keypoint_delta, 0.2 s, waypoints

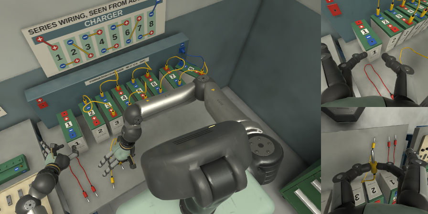R -160 993 385, -30 94 -17, -80 -34 -50, 9, tips 0 -16 128, 23 78 145, 0 11 130, -23 78 145. L -391 958 441, 0 53 85, 100 7 -4, 34, tips 0 27 144, 23 -103 129, 0 -25 146, -23 -101 131. Base. Camera 1918, 2 82 57, 100 -2 0

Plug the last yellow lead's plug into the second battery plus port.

R509448502481493487496497496t500508496i500500500m500487492r500500500 L541526486492500501501500499t500500500i500500500m500500500r500498498 B500500500
